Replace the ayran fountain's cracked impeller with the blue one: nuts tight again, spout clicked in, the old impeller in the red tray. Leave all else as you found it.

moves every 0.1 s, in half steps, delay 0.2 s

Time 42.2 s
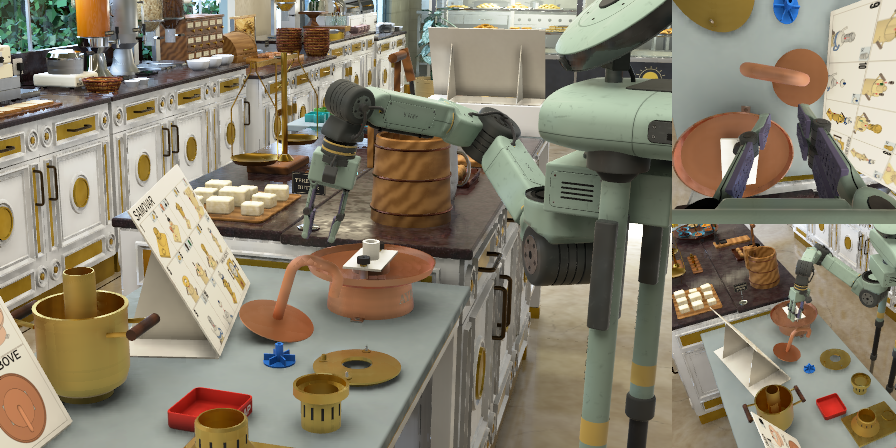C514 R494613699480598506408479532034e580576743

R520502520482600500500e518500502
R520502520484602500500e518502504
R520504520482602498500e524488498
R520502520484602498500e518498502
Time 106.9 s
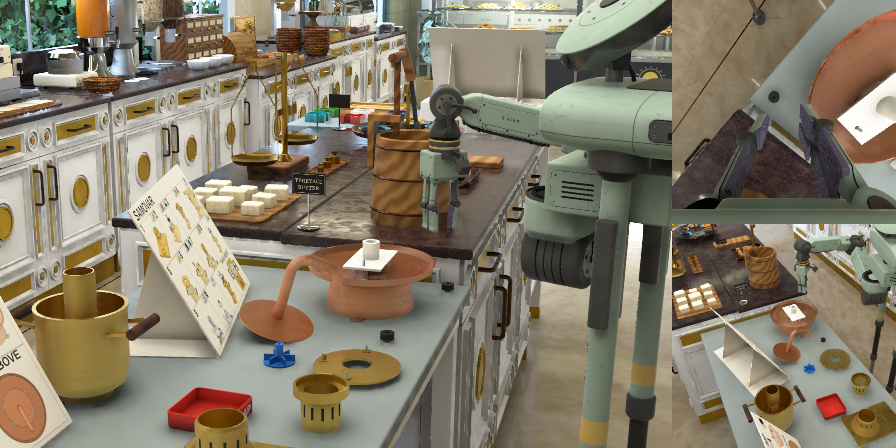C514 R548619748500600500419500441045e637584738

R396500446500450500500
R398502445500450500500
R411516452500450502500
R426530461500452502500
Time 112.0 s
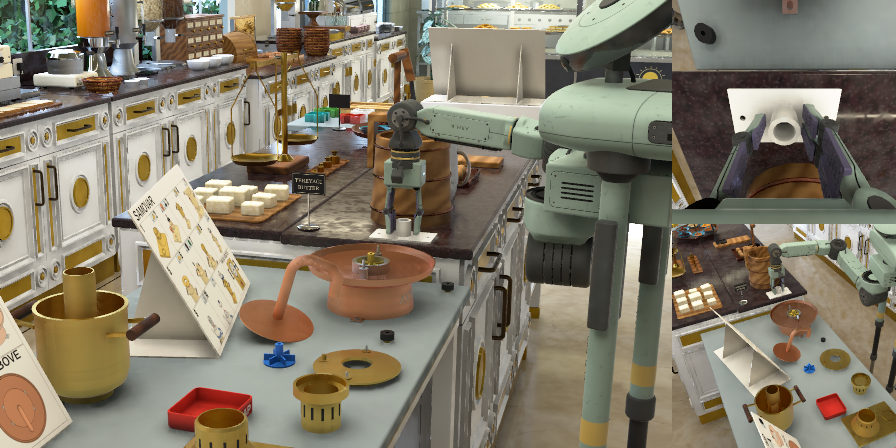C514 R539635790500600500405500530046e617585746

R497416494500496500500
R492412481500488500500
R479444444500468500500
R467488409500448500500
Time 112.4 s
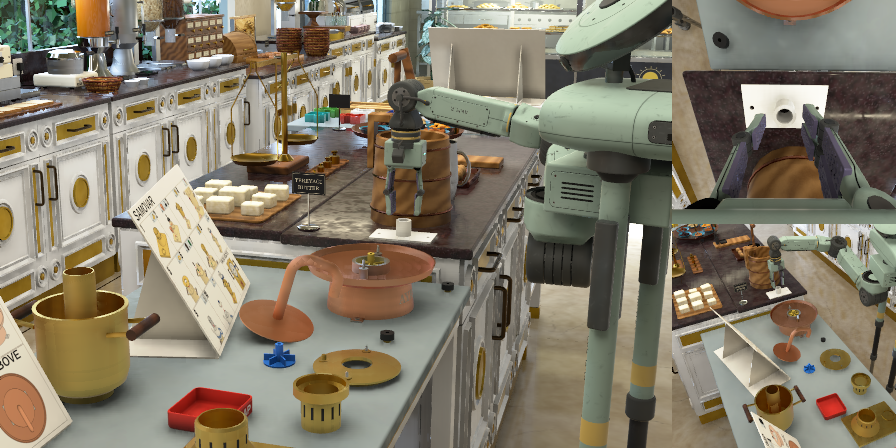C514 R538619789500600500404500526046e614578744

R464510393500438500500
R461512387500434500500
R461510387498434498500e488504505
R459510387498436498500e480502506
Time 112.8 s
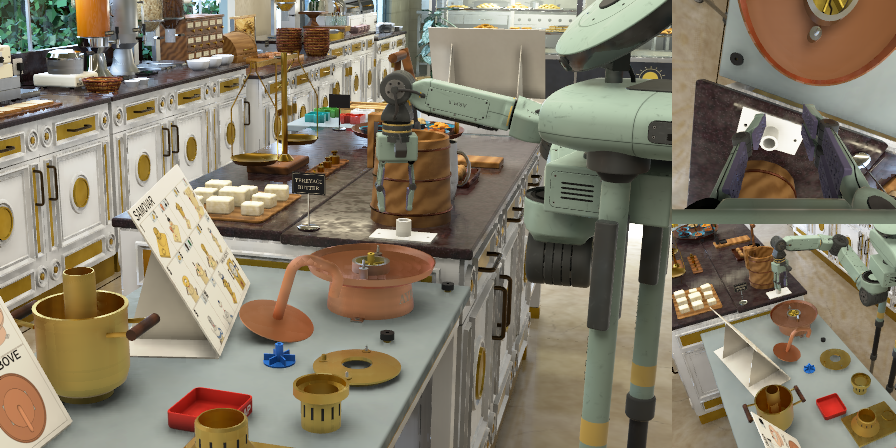C514 R530618764500600501403500477046e616578744

R459510389498436500500e475506508
R464514391498436500481
R467524403498444500500
R472536420498454500500
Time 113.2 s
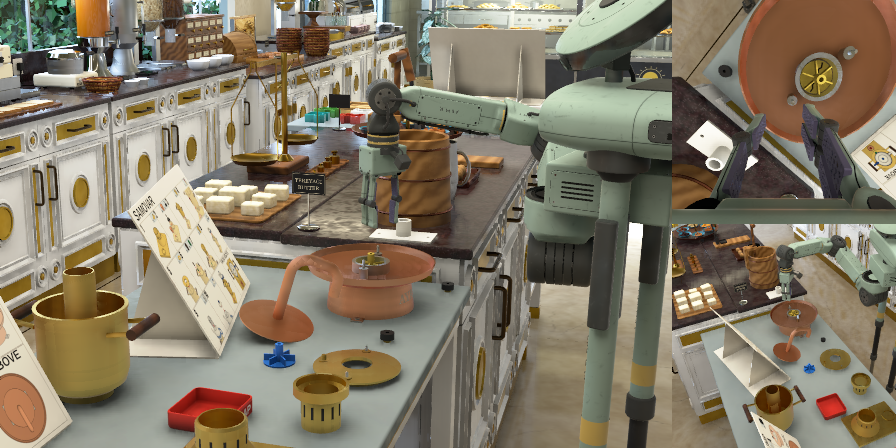C514 R522620742500600501421501439046e610579745

R484544455498474500500
R494548482498490500500
R500542498
R500532500
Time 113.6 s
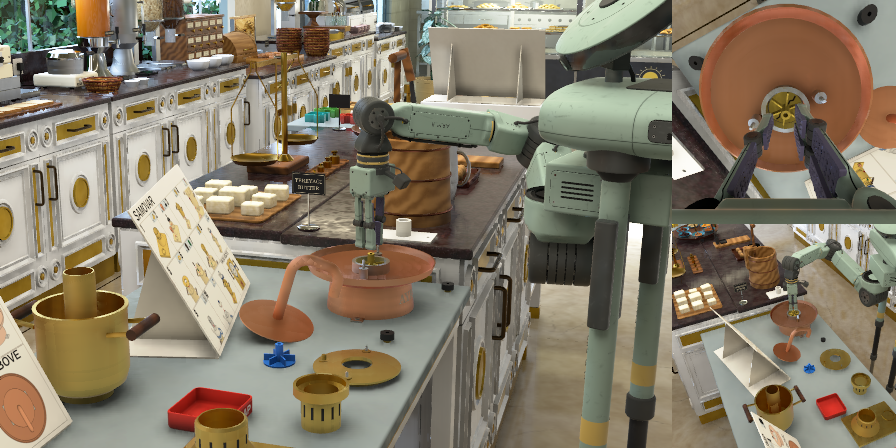C514 R519629731500600500436501423027e606584748

R500518500
R500506500500500500473
R500500500
hold
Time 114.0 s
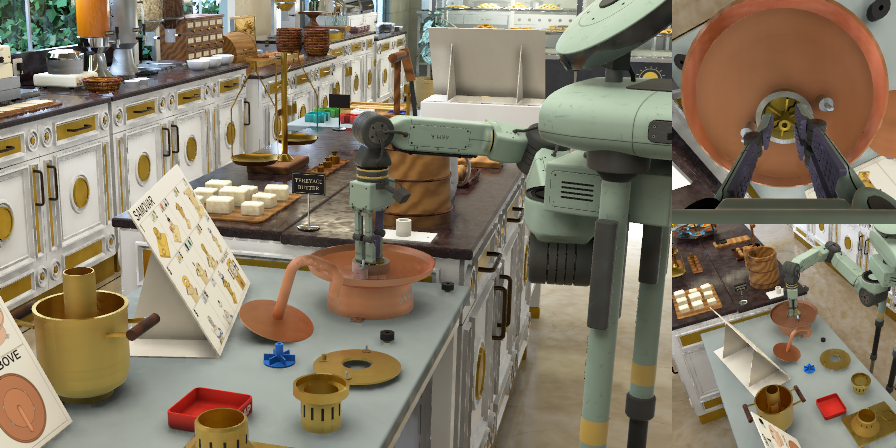C514 R519634731500600500436500423026e606586749

hold
hold
hold
hold
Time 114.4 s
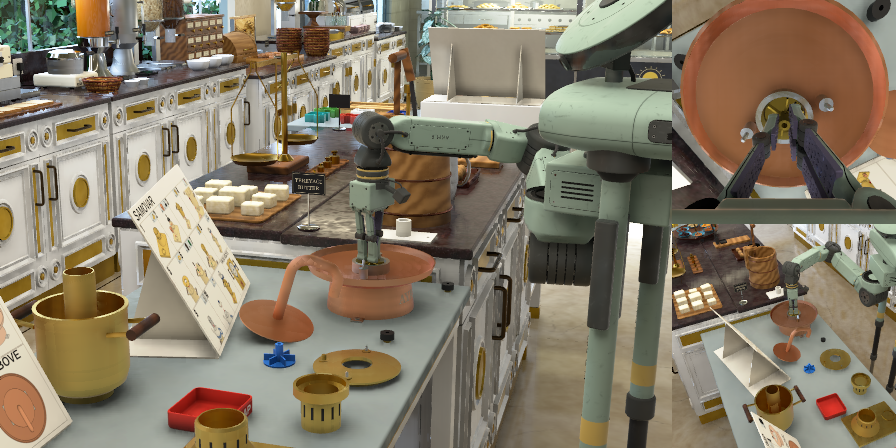C514 R518634731500600500436500423012e606586749

hold
hold
hold
R500470500
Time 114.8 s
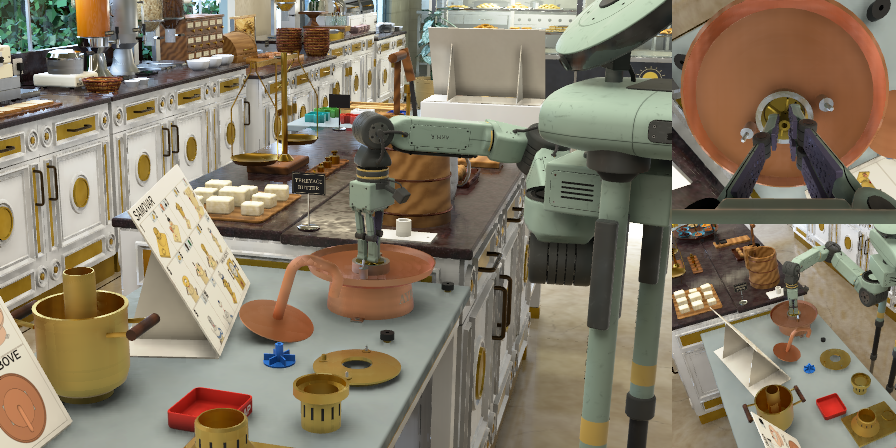C514 R518634731500600500436500423012e606586749

R500440496
R499426472e493458485
R497430442e484452481
R494460410e474460484
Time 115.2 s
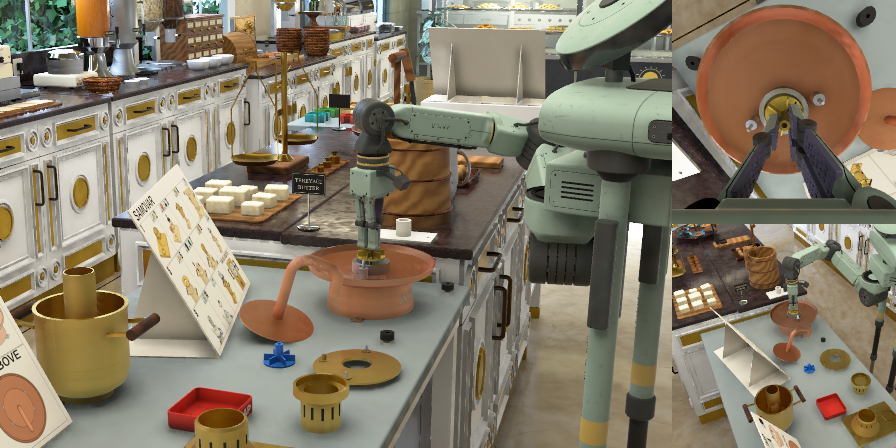C514 R518623729500600500436500423012e605580747

R493492388e463476491
R494504378e446500501
R492506376e438500500
R488506377e419504496
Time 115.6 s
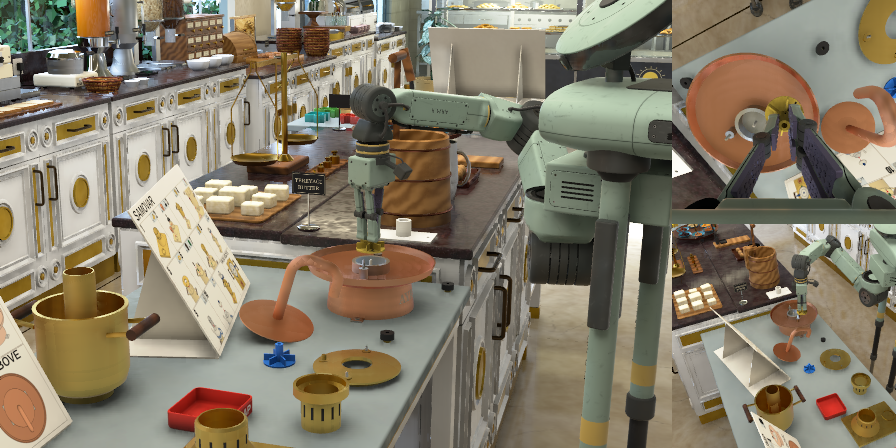C514 R517618706500600501436501423012e597575744

R483506379498498500500e405508491
R471506382e386512483
R461506383e381504469
R451506386e375508456
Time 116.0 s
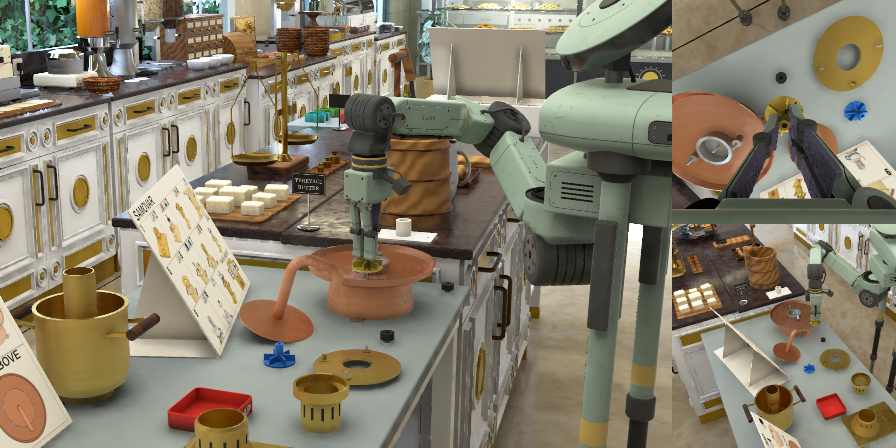C514 R513619679500600501437501422012e575575741

R445506389e384502443
R443506391e385512435
R443504387e389514426
R441506389
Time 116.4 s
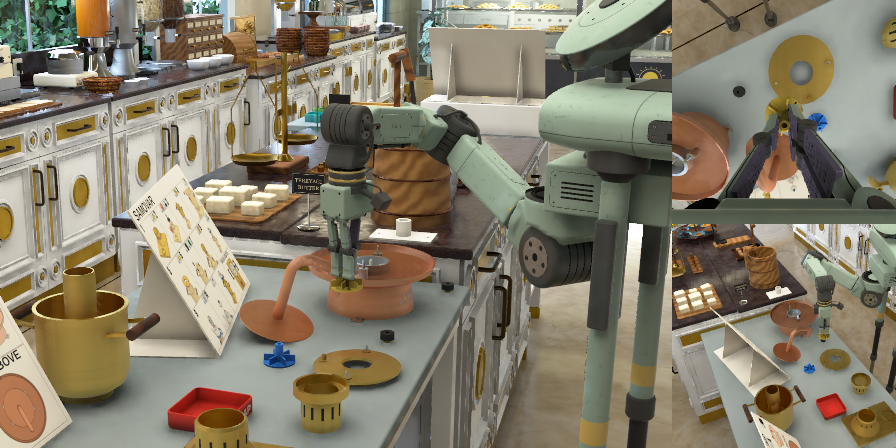C514 R502620654501600500437501422012e549576729

R438506393
R430506398498498502500
R420506401
R411506410
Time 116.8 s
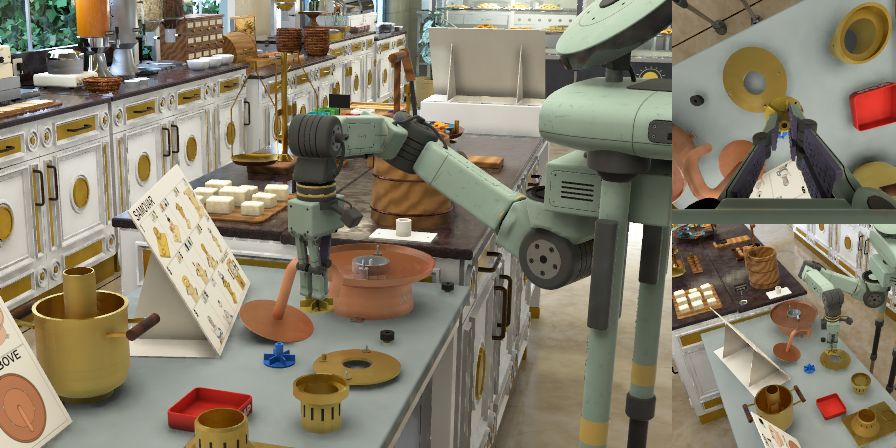C514 R489621631501600500438501422012e530576709

R404506417
R402506421
R404508425
R404510425
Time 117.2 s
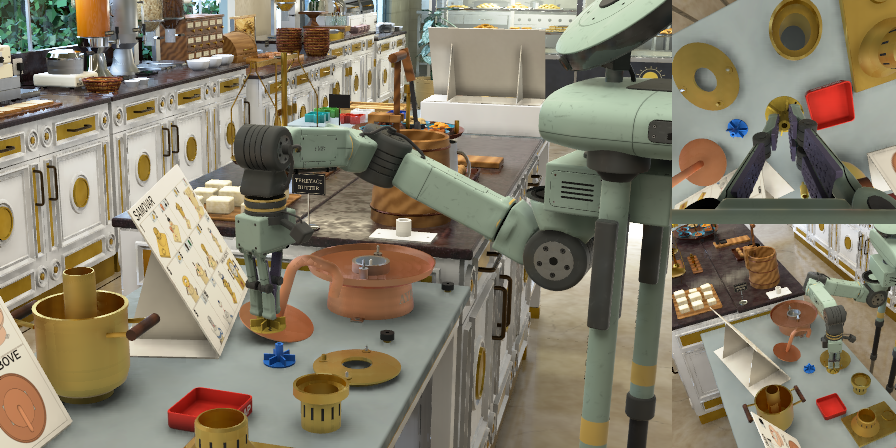C514 R469622612502600500438501422012e518578685

R413516434
R442532457
R472544483
R490530501
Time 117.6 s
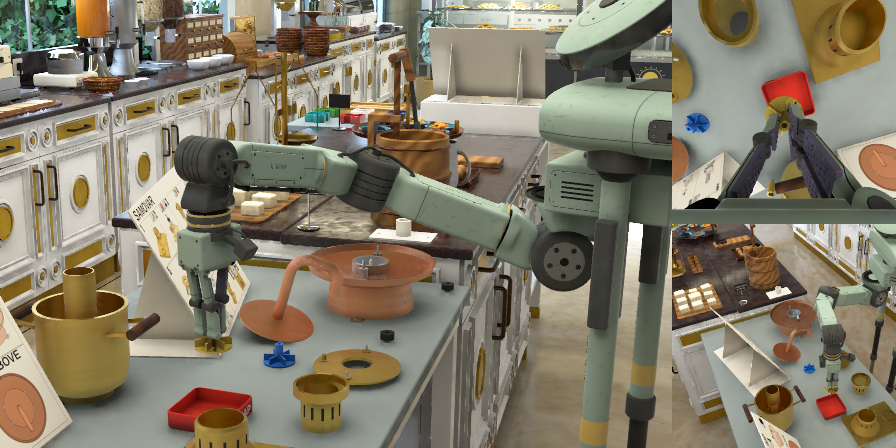C514 R452626597501600500438501422012e512584661

R496512502
hold
hold
hold
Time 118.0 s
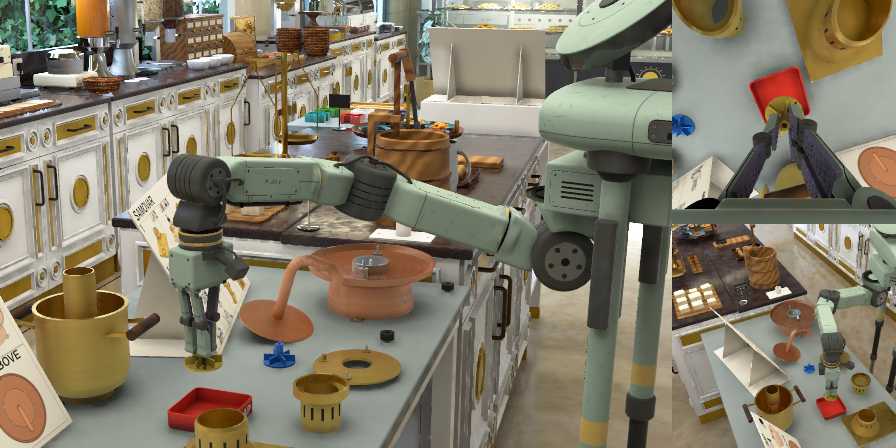C514 R451630597500600500438500422012e512586662

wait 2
R504520502
R506544503
R509564505
R510570503
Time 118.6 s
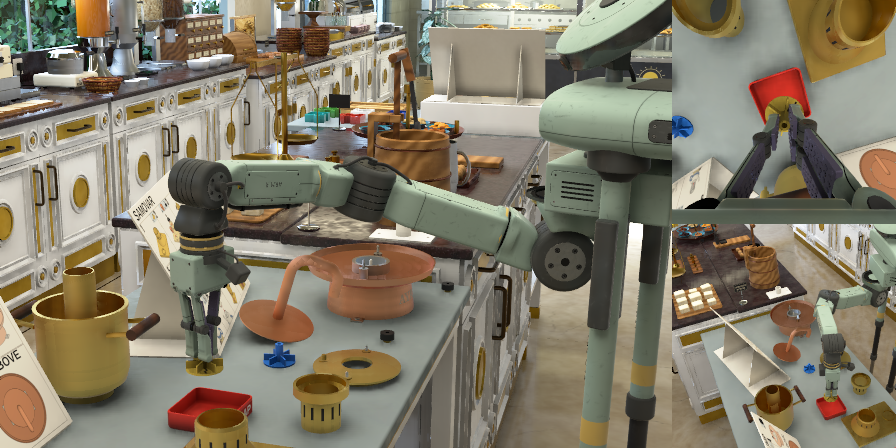C514 R452635598500600500438500422012e511588664

R506560501
R502546500
R500534500
R500526500
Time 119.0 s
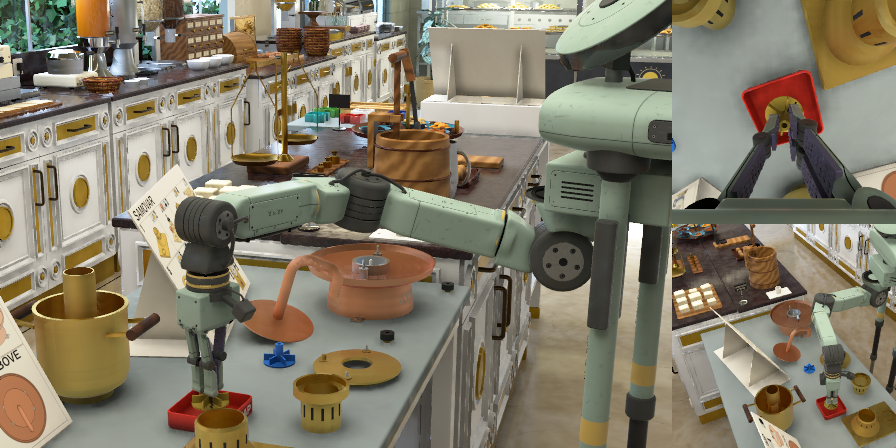C514 R453648598500600500438500422012e510594668

R500514500
hold
hold
R500500500500498500518
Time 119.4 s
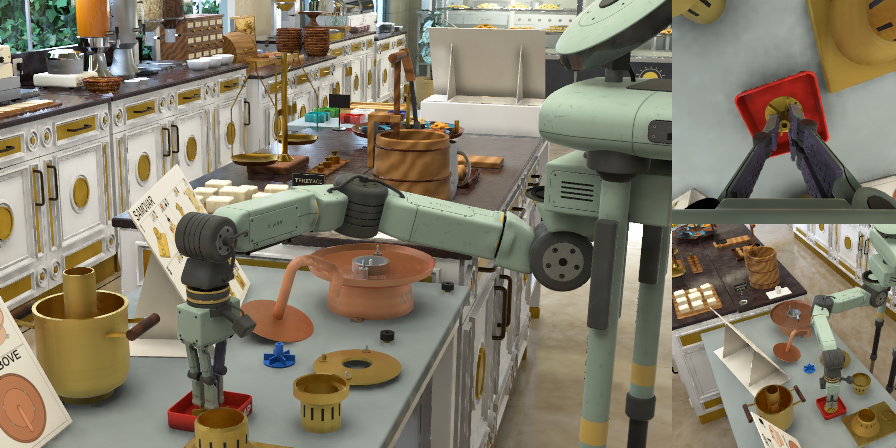C514 R453652598500600500438500422012e509595668

hold
hold
hold
hold
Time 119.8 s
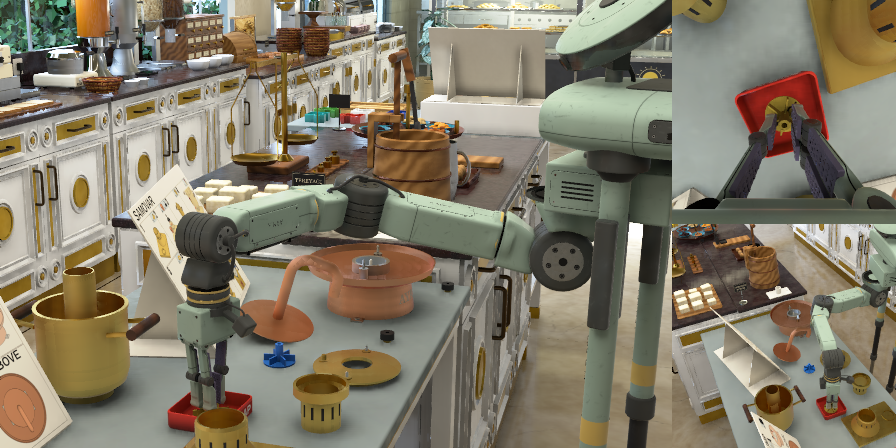C514 R453652598500600500438500421027e509595668

hold
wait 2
R500472500
R500442502
R503414506
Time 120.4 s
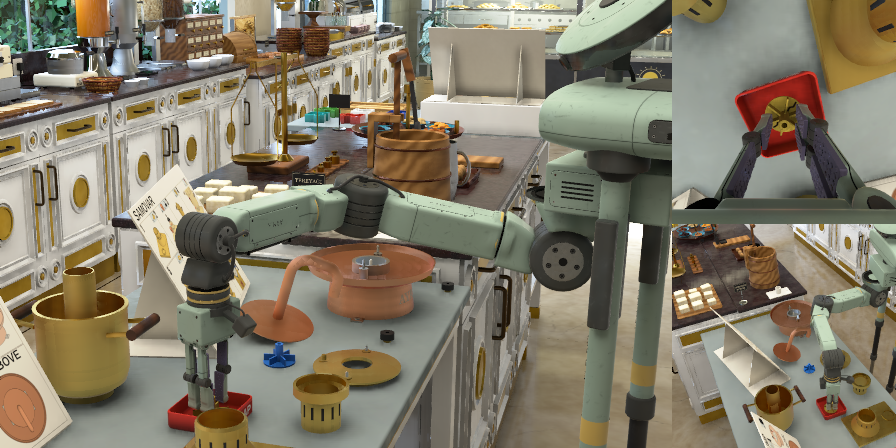C514 R453650598500600500438500421030e510594668

R508404517500500500506
R519418548
R532446579
R538472601
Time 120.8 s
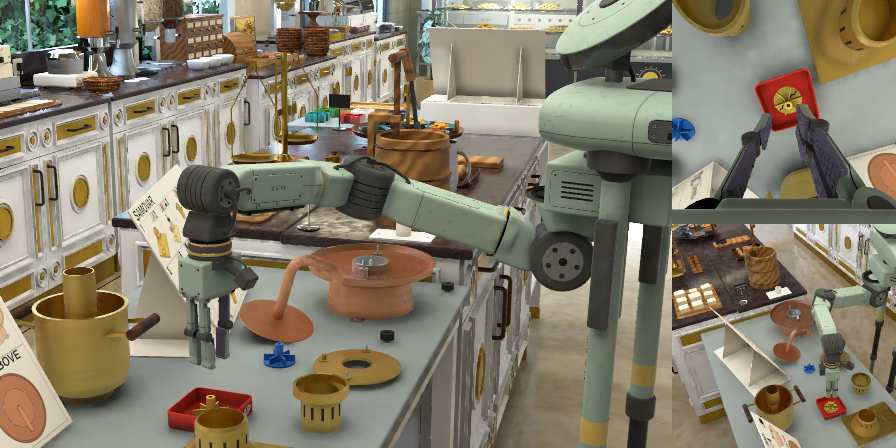C514 R455631603499600500438499421036e512585671

R542492606
R544502608
R544502606e548490600
R545502610
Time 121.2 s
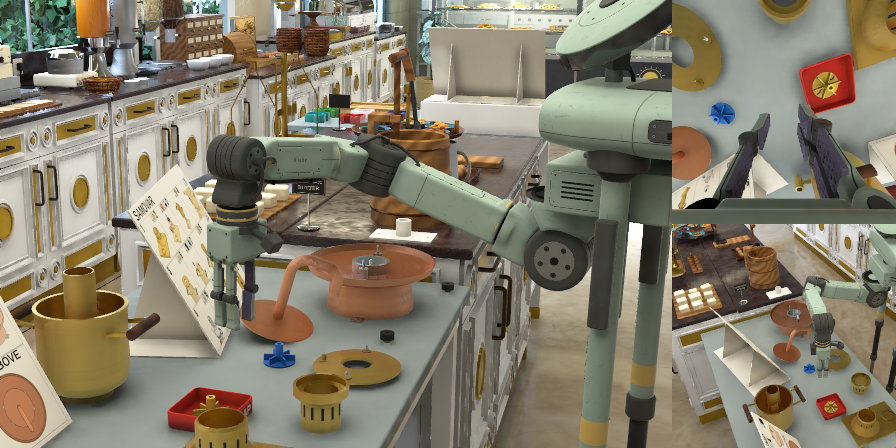C514 R464627625499600499438499421036e520582696

R542504606
R542512603
R536520587502498498500
R521534556
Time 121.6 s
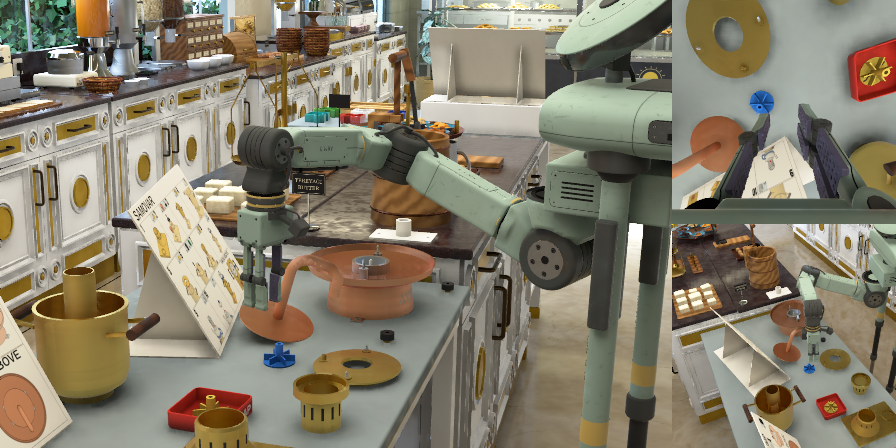C514 R473628649499600499438499421036e532581716

R508542519
R502530502
R500512500
hold
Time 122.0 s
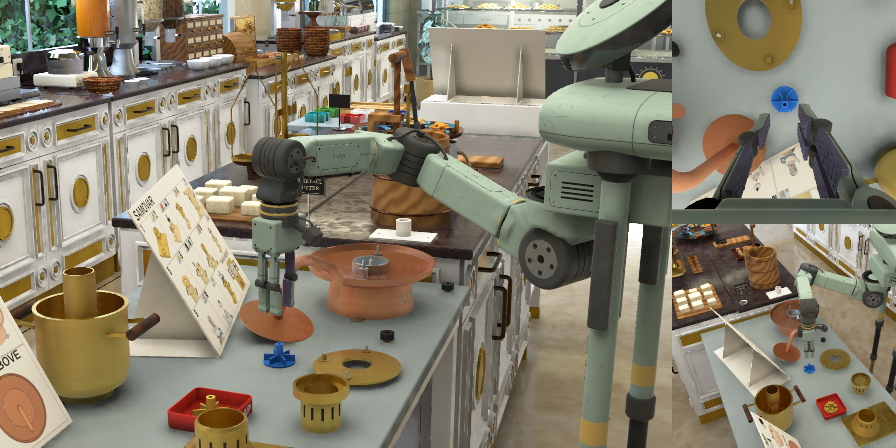C514 R476635656499600500439500421036e536585723

R500500500
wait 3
R500526500
R500554500
R500564498
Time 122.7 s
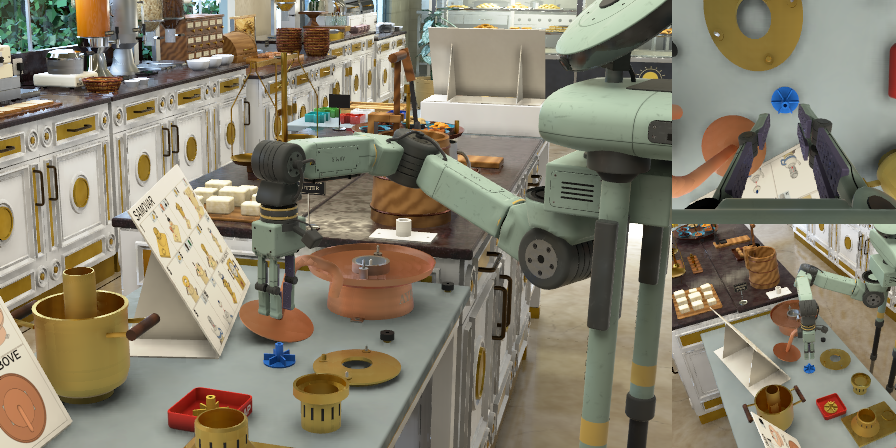C514 R476637656500600500439500421036e536585723

R502560498
R502548498498500500500
R500536500
R500520500
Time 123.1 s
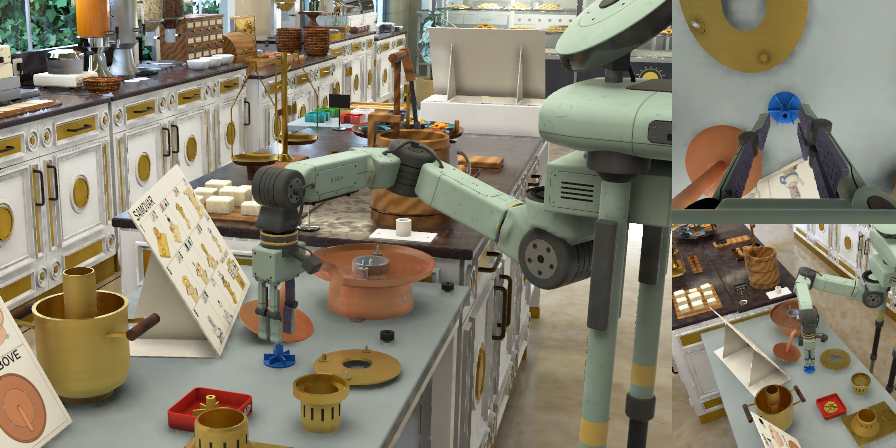C514 R476649655500600500439500421036e535592724

hold
hold
R500500500500500500464
hold
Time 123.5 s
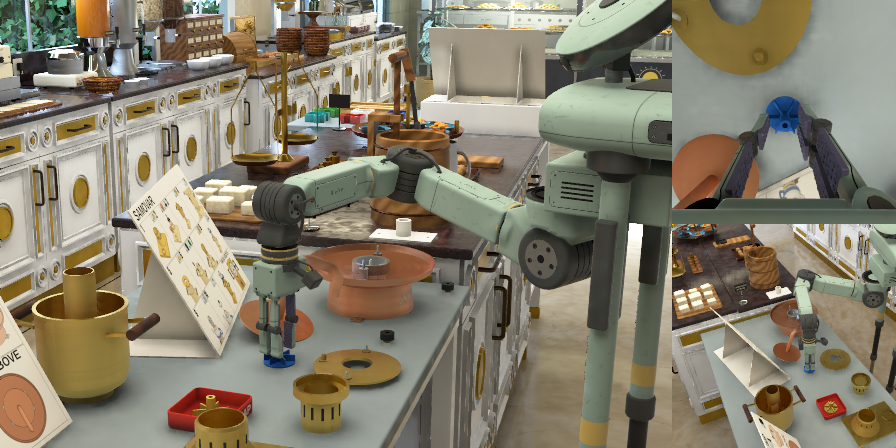C514 R476652655500600500439499421036e535593725

hold
hold
hold
hold
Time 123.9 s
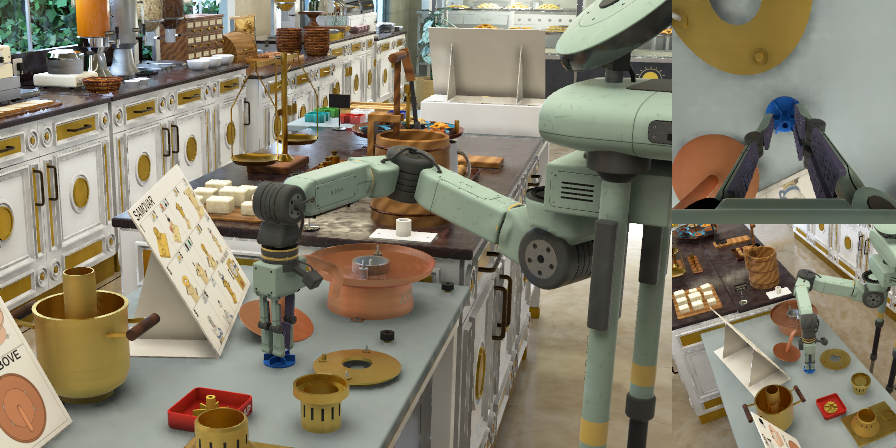C514 R476653655500600500439500421017e535593725

hold
hold
hold
hold
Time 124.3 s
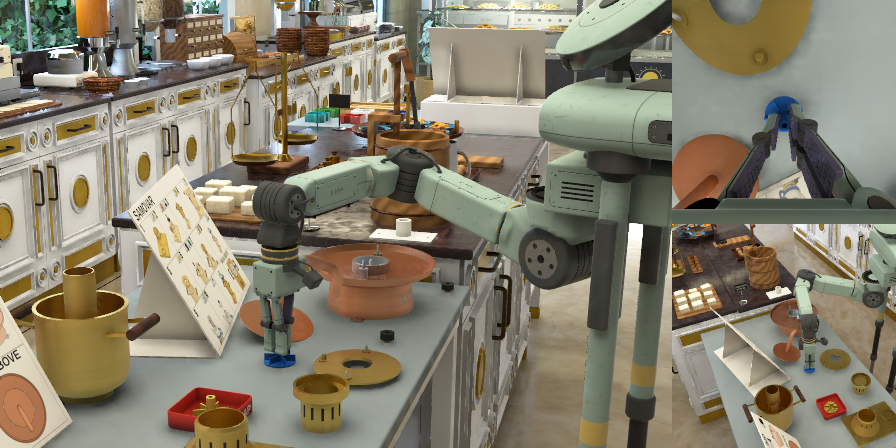C514 R476652655500600500439499421012e535593725

hold
hold
R500474500
R500442500
R500412502
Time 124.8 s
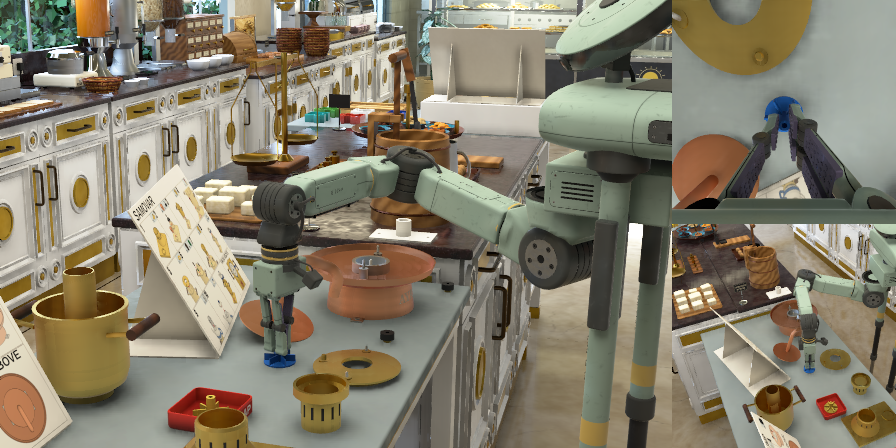C514 R476651655500600499439499421012e535592724

R498394502
R498386500
R502388502
R510390517502498498500
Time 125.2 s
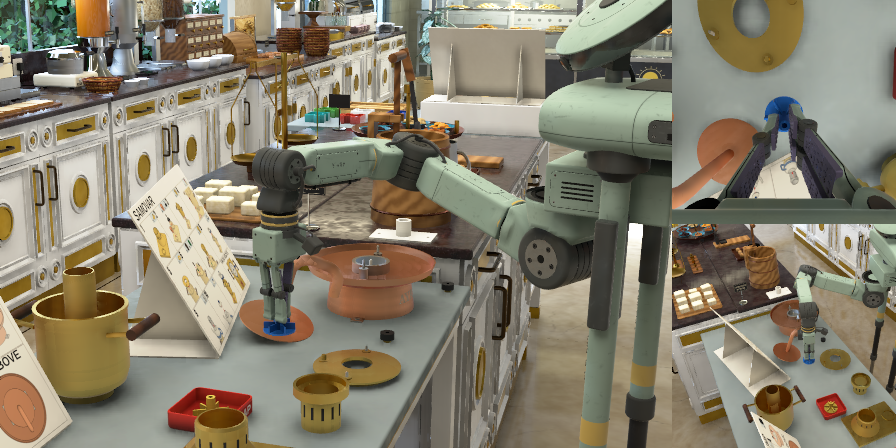C514 R476629656500600499439499421012e537582722

R522398536502496498500
R536434563500492500500
R548466588500488500500
R556488601500486498500
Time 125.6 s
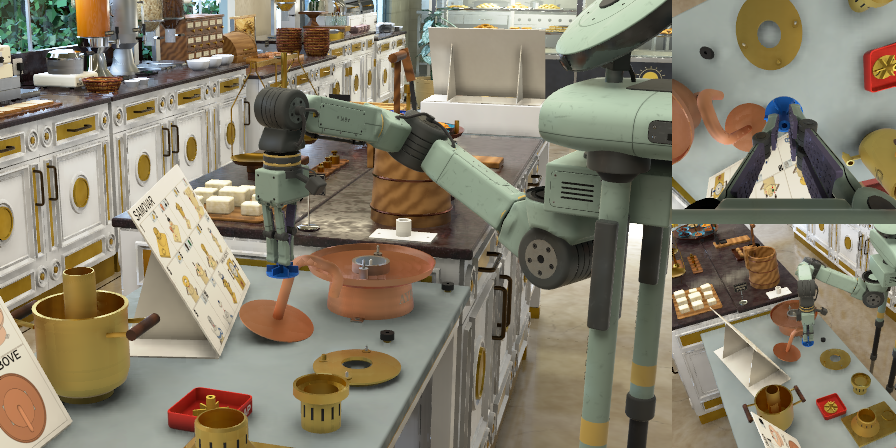C514 R479609661500600500441500419012e543574723

R556498601500486498500e576516561
R556502603502486498500
R558502605502486498500e583520550
R558502605500486498500e596506541
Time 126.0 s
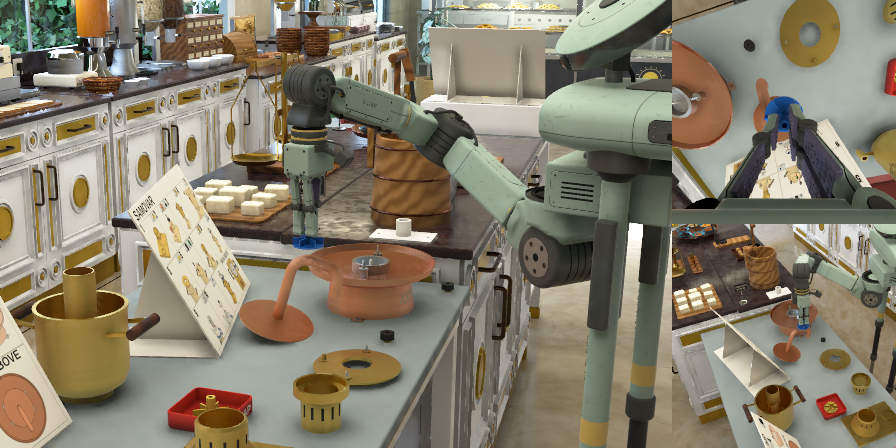C514 R491606683499600499449499414012e560578737

R558502605500486498500e600500533
R558500603502486500500e603494524
R558502603502486500500e592504519
R556506599502486498500e588502512
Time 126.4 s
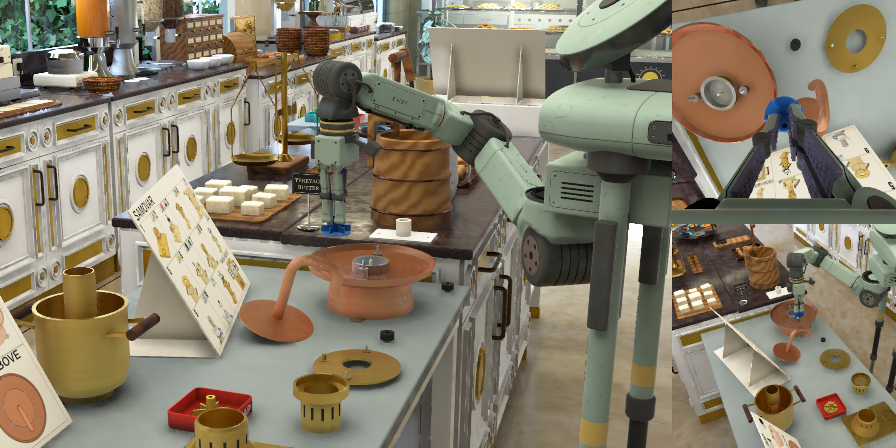C514 R504606706500600499459499409012e582579745

R553516595500488498500e581506508
R541542572500490500500e561526512
R527568550502494500500e544540514
R512568525e531522507
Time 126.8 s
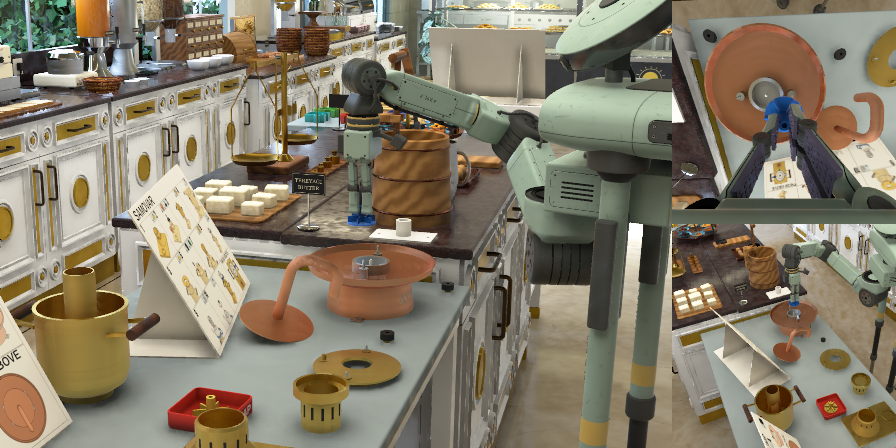C514 R516609727500600499468499405012e599582748

R505552506e522498498
R500528500e512488495
R500508500
hold
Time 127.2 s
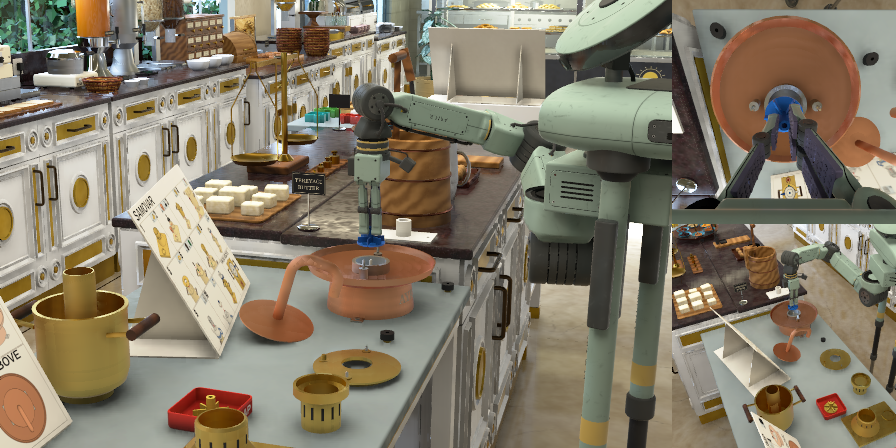C514 R519622732501600500470500405012e604584748

hold
hold
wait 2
R500516498
R499532494
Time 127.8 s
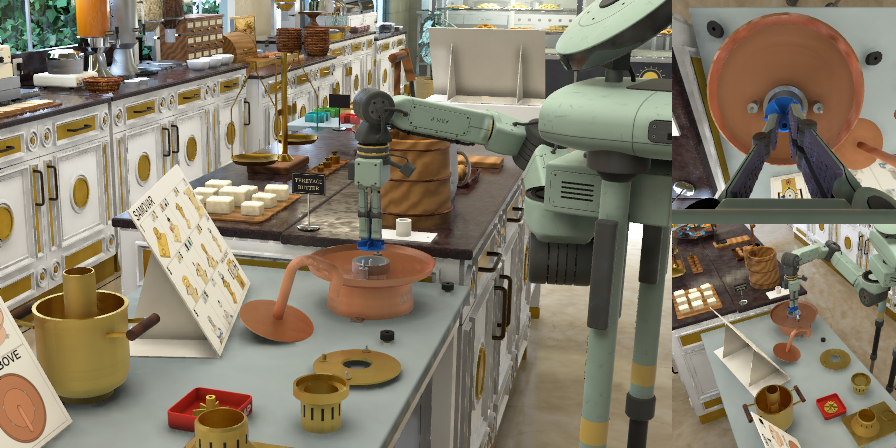C514 R519622732500600500470500405012e604584748

R500538496
R500534500
R500532500
R500530500
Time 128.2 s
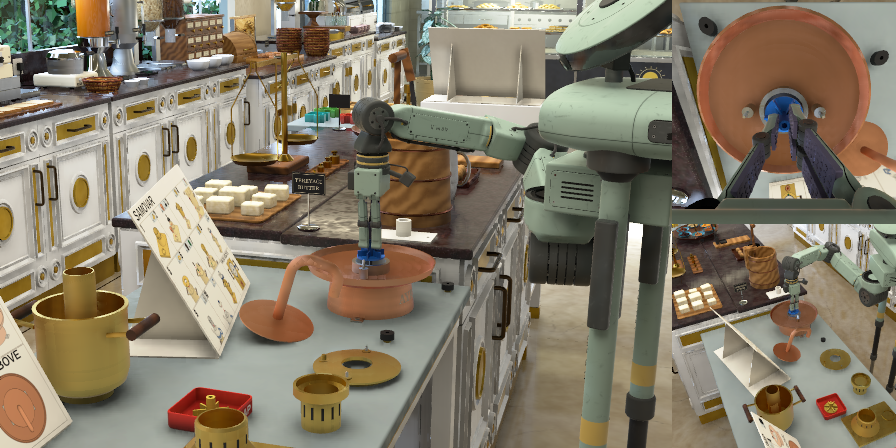C514 R519629731500600500470500405012e605587749

R500518500
R500506500
hold
hold
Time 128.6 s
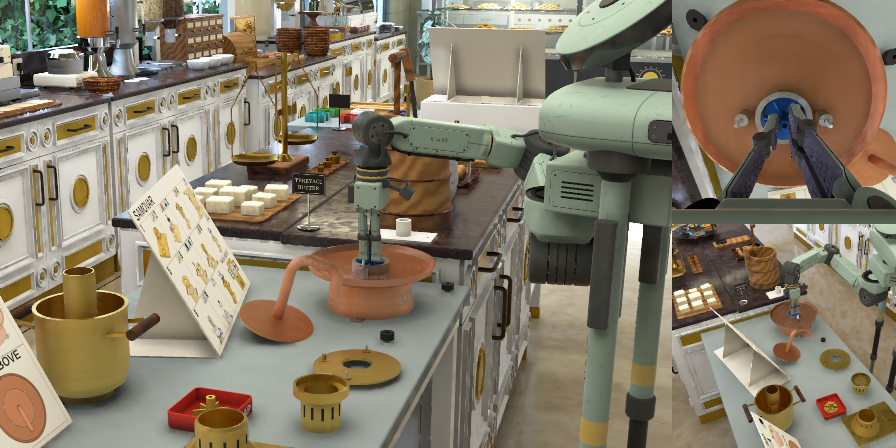C514 R519634731500600500470500405012e605589750

R500502500500500500515
hold
hold
hold
hold
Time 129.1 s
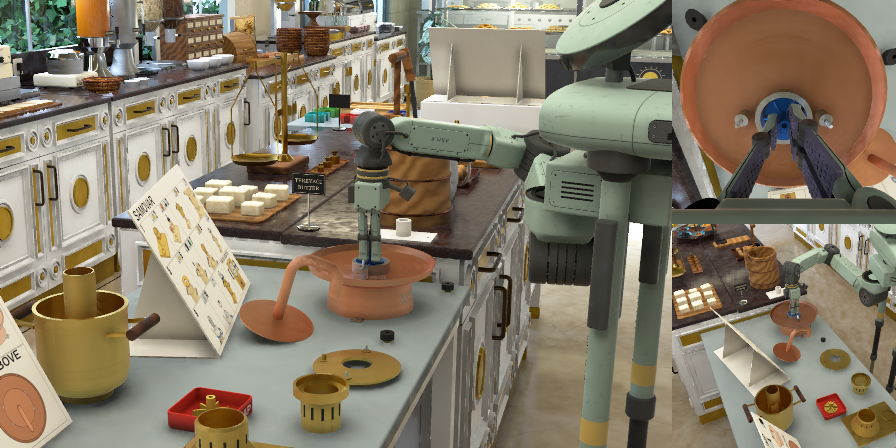C514 R519634731500600500470500405019e605590750

hold
R500500500
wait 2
R500474500
R502448504500502500523
R509436527500520500500
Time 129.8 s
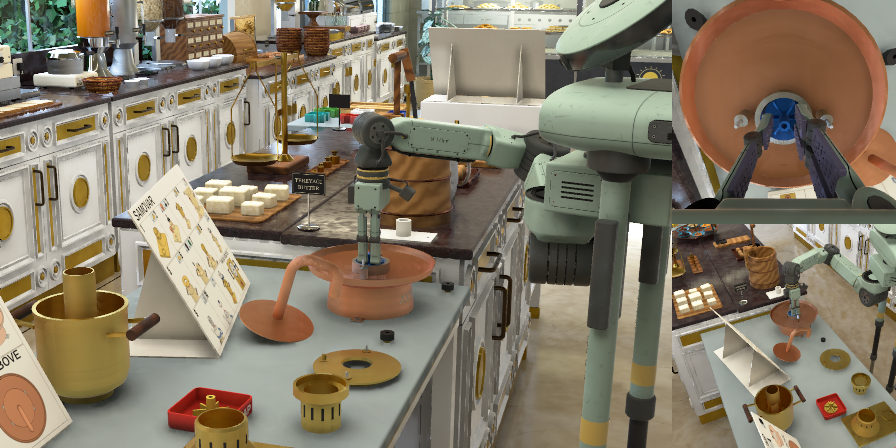C514 R519633731500600500470500405027e605589750

R519440556500542500500
R527458578500560500500
R531476592500570500500e535474485
R531486597500574500500
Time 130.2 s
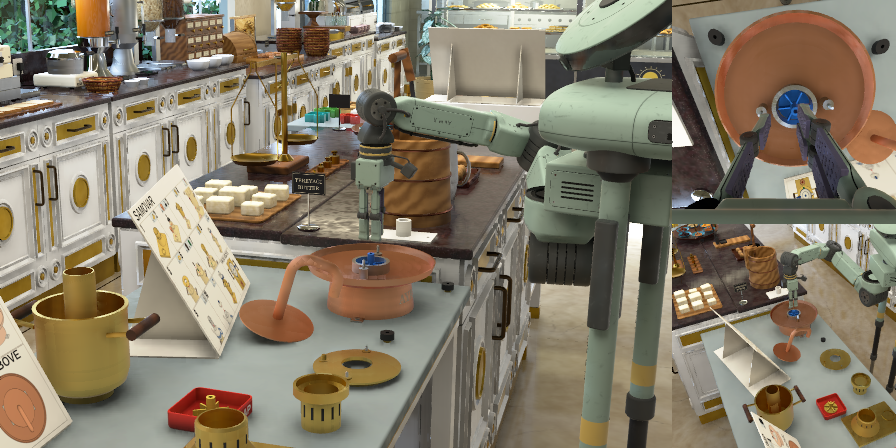C514 R522619742500600500444500417046e609582747

R533486597500576498500
R535486597502574498500
R533486597502574500500
R534486599502576500500
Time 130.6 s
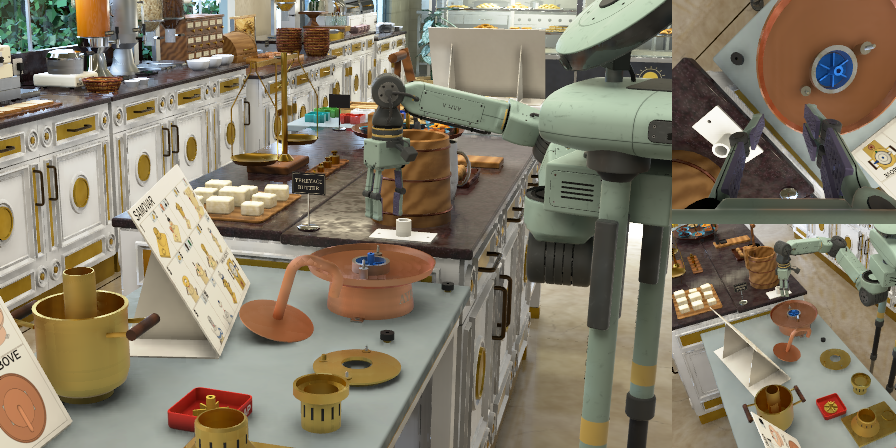C514 R529616761500600499411500454050e614578744

R533488597502574500500
R531496592502568500500
R525508574502556500500
R514526545502534500500
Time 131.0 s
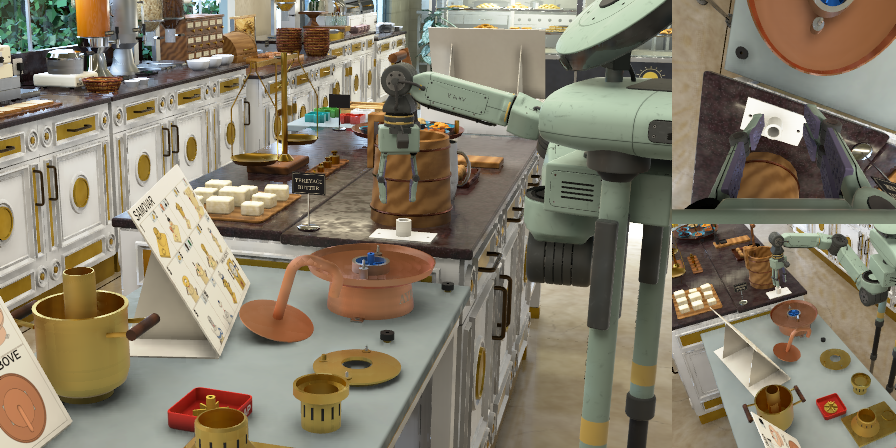C514 R537614785500600499401500515050e613576744

R503538514502510500500
R498528500
R500510498502500500500
hold
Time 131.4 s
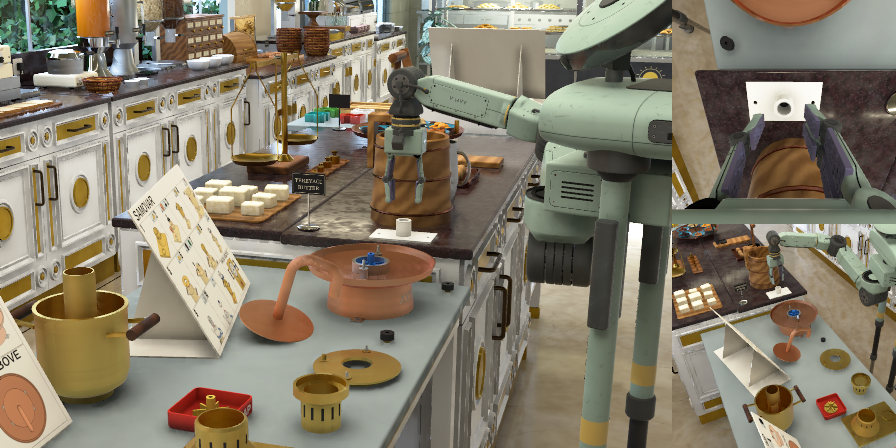C514 R539619790500600499405500530050e614579745

R500500500
hold
hold
hold
R500522500
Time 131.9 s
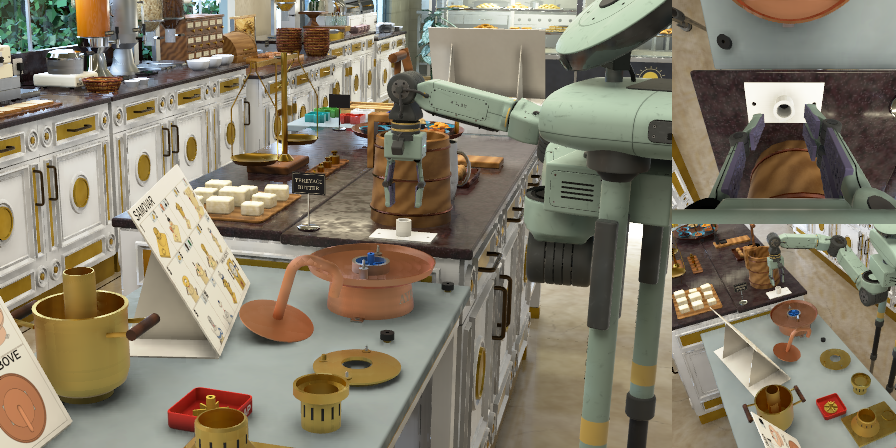C514 R539620790500600500405500530050e614579745

R498546498e508512503
R500552500
R500546500
R500542500
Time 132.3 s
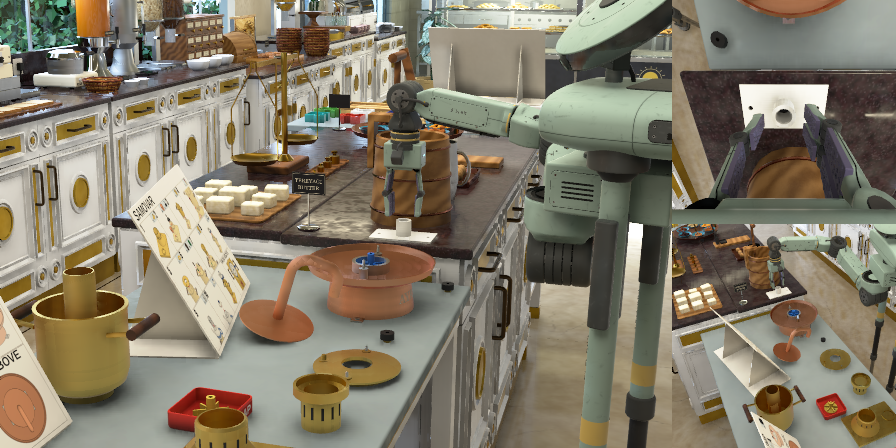C514 R539627790500600500405500530050e615581745

R500532498
R500518498
R500506500
hold
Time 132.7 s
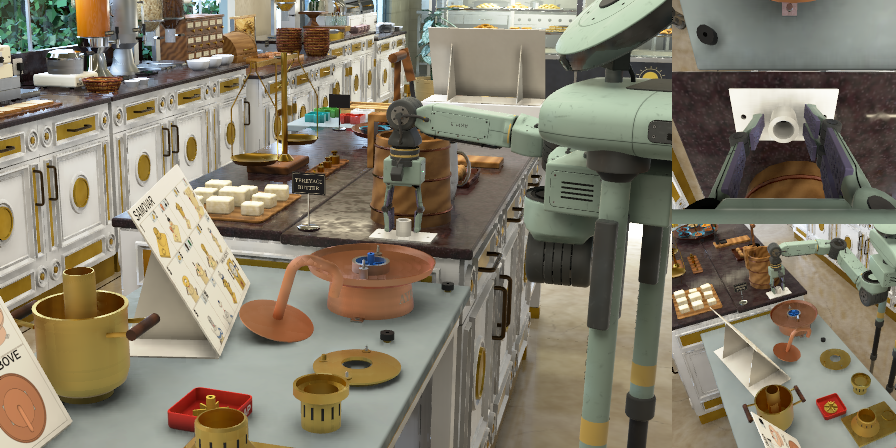C514 R539635790500600500405500530050e617584746

R500500500500500500460
R500500500500500500460
R500500500500500500460
R500500500500500500460
R500500500500500500462
